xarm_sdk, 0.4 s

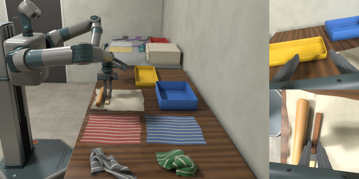R 555 -85 16, 1 0 -100, 100 -1 1, 17. L 658 183 131, 88 -1 -47, -1 -100 0, 100. Base. Camera 689 -1604 676, 2 93 -37, 100 -1 2
right.set_servo_cartesian([554.8, -85.1, 16.2, 179.7, -0.1, 89.3])
right.set_gripper_position(115)
left.set_servo_cartesian([658.1, 183.4, 130.5, 179.4, -62.2, 0.0])
left.set_gripper_position(661)
base.move(0.0, 0.0, 0.0)

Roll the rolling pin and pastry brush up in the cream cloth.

right.set_servo_cartesian([555.0, -85.4, 16.3, 179.6, -0.1, 89.3])
right.set_gripper_position(215)
left.set_servo_cartesian([658.0, 183.5, 130.5, 179.5, -62.2, -0.1])
base.move(-0.1, 0.0, 0.0)
